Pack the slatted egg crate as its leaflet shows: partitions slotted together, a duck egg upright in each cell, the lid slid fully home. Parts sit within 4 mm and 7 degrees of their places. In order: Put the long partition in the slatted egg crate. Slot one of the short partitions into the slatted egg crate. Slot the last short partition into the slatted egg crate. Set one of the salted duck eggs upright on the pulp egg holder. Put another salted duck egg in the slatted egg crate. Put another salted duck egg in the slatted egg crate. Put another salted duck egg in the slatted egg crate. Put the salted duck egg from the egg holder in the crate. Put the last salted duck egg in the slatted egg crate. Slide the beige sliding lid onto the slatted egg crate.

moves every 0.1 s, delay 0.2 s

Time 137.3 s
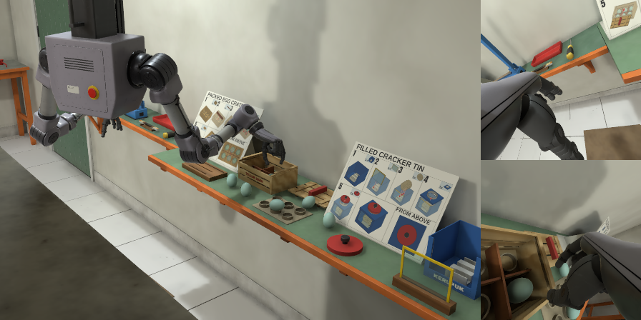C521 R538698773506593464596485477024t515519625i523573626m505543574r489540565l473537559e461671733 L351702878500600500454500411096t515512623i526395624m505394625r484394622l460398603e307671784

R532504447500509500500
R532505448500508500500
R532505447500508500500
R532504448500509499500
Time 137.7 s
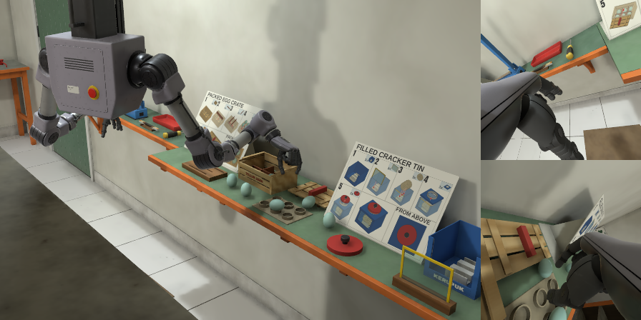C521 R552699749501593463592485464024t515519625i523573626m505544574r489540566l473537560e474669716 L351702878500600500454500411096t515512623i526395624m505394625r484394622l460398603e307671784

R533504447499509499500
R532504448499508500500
R531504448500508500500
R532504448500508500500
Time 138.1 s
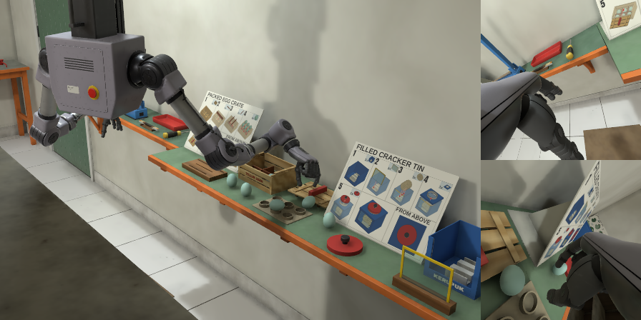C521 R566702725497593463587484453024t515519625i523573626m505544574r489540566l473537560e486662699 L351702877500600500454500411096t515512623i526395624m505394625r484394622l460398603e307671784

R528503456500507500500
R520503467500505499500
R511502481500503499500
R504501492
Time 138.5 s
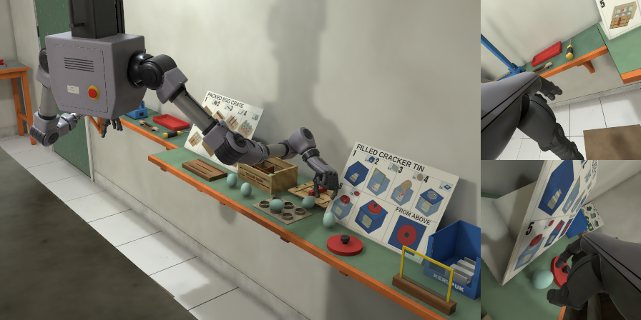C521 R579703704492593464580485443024t515519625i523573626m505544574r489540566l473537560e494653690 L351702877500600500454500411096t515512623i526395624m505394625r484394622l460398603e307671784

hold
hold
hold
hold
R500515494t500499500i500501500
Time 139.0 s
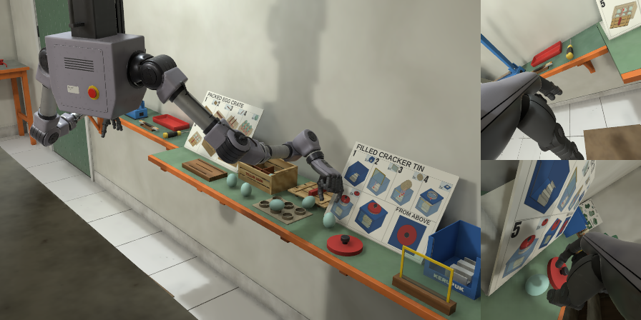C521 R581704701492593464579484441024t515519625i523573626m505544574r489540566l473537560e496651689 L351702877500600500454500411096t515512623i526395624m505394625r484394622l460398603e308671784

R501529489t500496500i500505500
R500532488
R500527491500500500500
R500516494
